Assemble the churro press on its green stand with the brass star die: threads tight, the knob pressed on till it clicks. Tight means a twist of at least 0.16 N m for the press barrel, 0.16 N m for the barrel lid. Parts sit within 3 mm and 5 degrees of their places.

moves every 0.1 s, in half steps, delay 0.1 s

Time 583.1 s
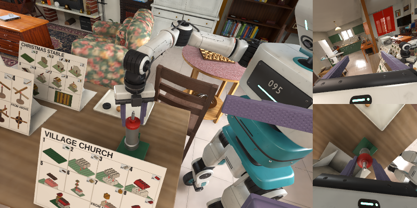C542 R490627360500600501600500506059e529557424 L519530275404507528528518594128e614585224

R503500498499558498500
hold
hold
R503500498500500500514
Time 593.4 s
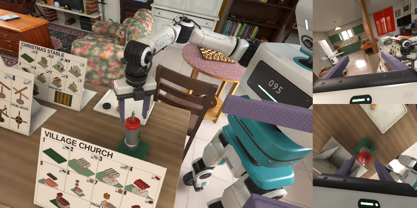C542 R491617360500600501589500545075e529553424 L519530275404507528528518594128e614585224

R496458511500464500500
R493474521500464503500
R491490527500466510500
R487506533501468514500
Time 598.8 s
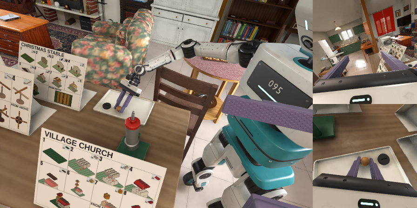C542 R463678425460576448421500561032e555590469 L519530275404507528528518594128e614585224

R500494500
R500470500
R502442499
R512422486500502500500
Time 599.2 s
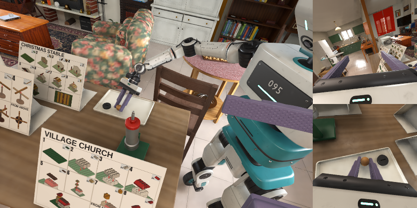C542 R463672425460576449421500561031e556586471 L519530275404507528528518594128e614585224

R524416469500504500500
R534420453500506500500
R540426444500506500500
R542430440497508500500
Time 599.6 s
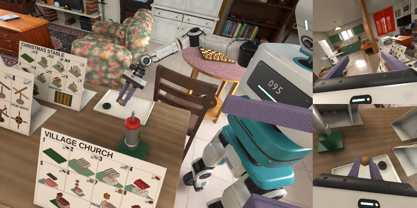C542 R470654416457576451424499565031e562575478 L519530275404507528528518594128e614585224

R543434438497508500500
R543434438499508498500e514472512
R543434438499508498500e508476507
R543434438499508498500e502480503
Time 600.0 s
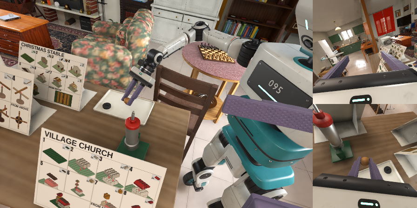C542 R479639402454575453428499569031e565568481 L519530275404507528528518594128e614585224

R543436438499508498500
R543434438499508498500
R545434437500510500500
R543434438500510500500
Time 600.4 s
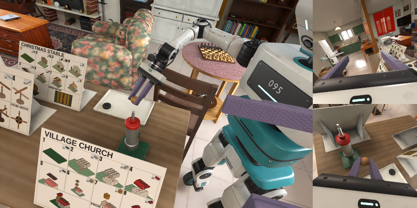C542 R489625389451575456433499574031e564565480 L519530275404507528528518594128e614585224

R543434438499508498500
R541438442499506498500
R538444448500506500500
R531452455500506500500e467472470
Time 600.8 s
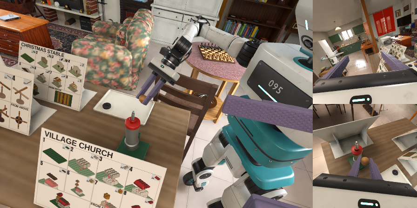C542 R498611376449575459437499578031e557562475 L519530275404507527528518594128e614585224

R526460462500506500500
R521470471
R516478478499502498500
R509486488
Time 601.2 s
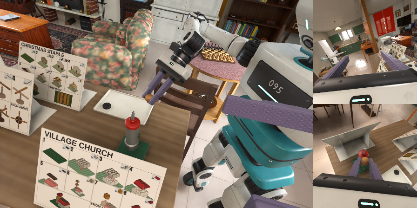C542 R503603369447575460440500580031e551557470 L519530275404507528528518594128e614585224

hold
hold
hold
R474502482
R452502464502500499500
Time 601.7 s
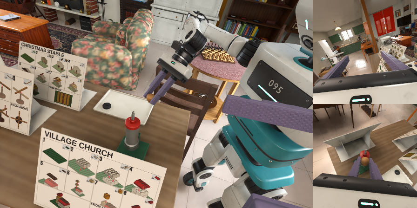C542 R502603369448575460440500580031e550557468 L519530275404507528528518594128e614585224

R444502457
R446502461
R459504471
R474510480
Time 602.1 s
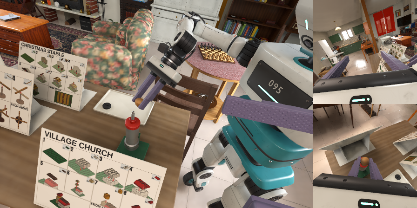C542 R491604360448576461440500580031e542557459 L519530275404507527528518594128e614585224

R486514488e492500486
R495514496
hold
hold
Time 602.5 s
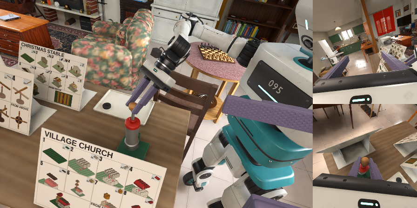C542 R488607358448576461440500580031e541557457 L519530275404507528528518594128e614585224

hold
hold
R500502500
R500506500
R502510499
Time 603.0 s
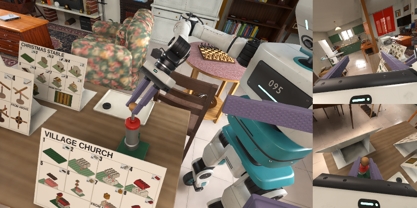C542 R488607358448576461440500580031e541558457 L519530275404507528528518594128e614585224

R502510499
R500508500
R500508500
R500510500
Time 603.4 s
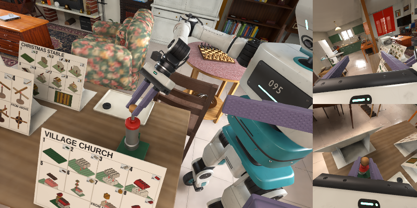C542 R488609358448576461440500580031e541559457 L519530275404507528528518594128e614585224

R500510500
R500508500
R501510502
R501512502
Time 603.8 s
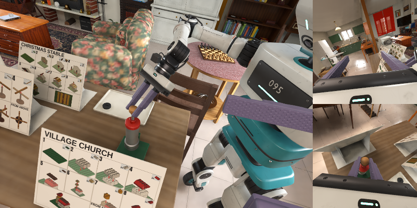C542 R488610358447575461440500580031e541559458 L519530275404507528528518594128e614585224

hold
hold
R500500500500500500500
hold
hold
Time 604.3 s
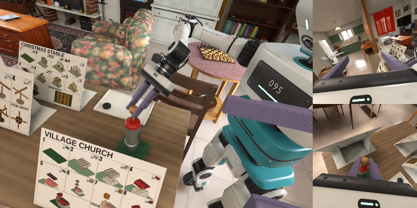C542 R488610358447575460440499580031e541559458 L519530275404507528528518594128e614585224

hold
R498500501500500500519
hold
hold
hold
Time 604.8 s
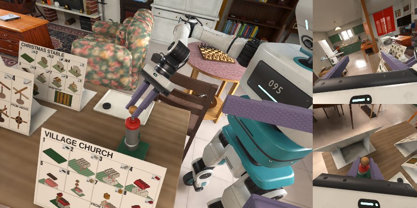C542 R488610358447575460440500580050e541559458 L519530275404507528528518594128e614585224

R504494502502500499500
R515476509500502497500
R522454516
R528436523502500499500
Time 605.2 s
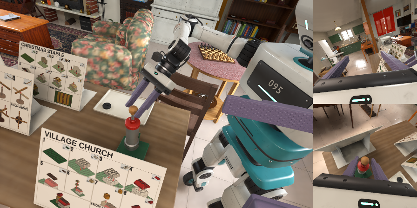C542 R490607359448576461440500580050e542557460 L519530275404507528528518594128e614585224

R535428526
R537432527
R534442524
R530454522e522478521
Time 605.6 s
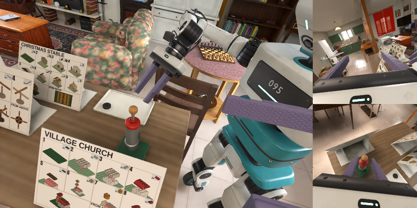C542 R497592365448576461440500580050e547552464 L519530275404507528528518594128e614585224

R525464519
R519472515
R513480510
R506490505
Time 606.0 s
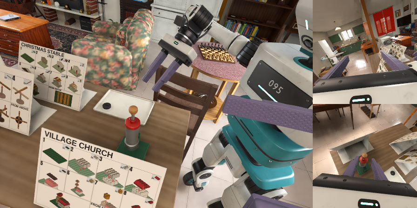C542 R503584369448576461440500580050e550549467 L519530275404507528528518594128e614585224

hold
hold
hold
hold
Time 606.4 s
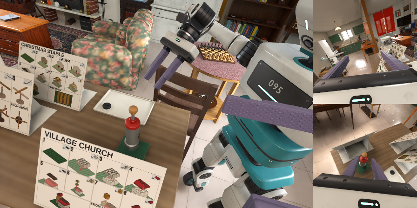C542 R503584369448576461440500580050e550549467 L519530275404507528528518594128e614585224

hold
hold
hold
hold
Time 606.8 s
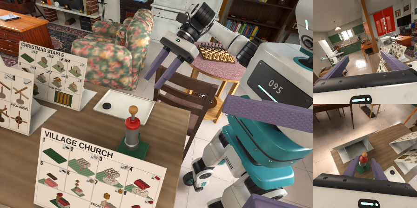C542 R503584369448576461440500580050e550549467 L519530275404507528528518594128e614585224

hold
hold
hold
hold
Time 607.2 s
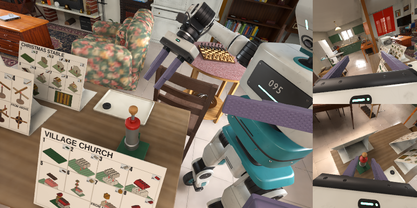C542 R503584369448576461440500580050e550549467 L519530275404507528528518594128e614585224

done
